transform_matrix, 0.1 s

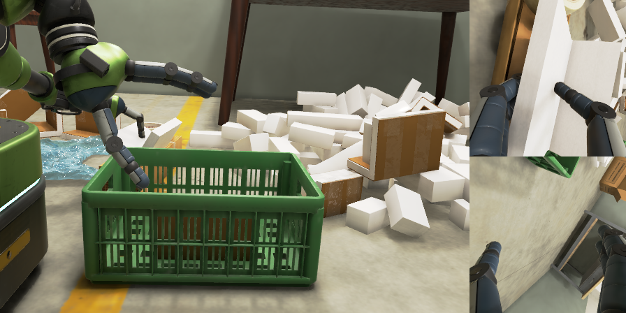R 479 -31 301, 82 0 -57, 49 50 71, 126, tips 0 -75 146, 12 74 147, -12 75 147. L 298 629 134, 57 34 -75, 80 -1 61, 17, tips 0 17 144, 12 -18 147, -12 -17 146. Camera 544 -576 419, 3 96 -26, 100 -2 5
right matrix: -0.283 0.493 0.823 0.479 0.865 0.502 -0.003 -0.031 -0.415 0.711 -0.568 0.301; gripper: 0.126; thumb: 0.000 -0.075 0.146; index: 0.012 0.074 0.147; middle: -0.012 0.075 0.147
left matrix: -0.197 0.796 0.573 0.298 0.940 -0.013 0.340 0.629 0.278 0.605 -0.746 0.134; gripper: 0.017; thumb: 0.000 0.017 0.144; index: 0.012 -0.018 0.147; middle: -0.012 -0.017 0.146

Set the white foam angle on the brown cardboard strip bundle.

right matrix: -0.283 0.493 0.823 0.479 0.865 0.502 -0.003 -0.031 -0.414 0.711 -0.569 0.301; thumb: 0.000 -0.074 0.146; middle: -0.012 0.074 0.147
left matrix: -0.195 0.799 0.569 0.298 0.940 -0.013 0.340 0.629 0.279 0.601 -0.749 0.133; gripper: 0.019; thumb: 0.000 0.019 0.144; index: 0.012 -0.019 0.147; middle: -0.012 -0.019 0.146
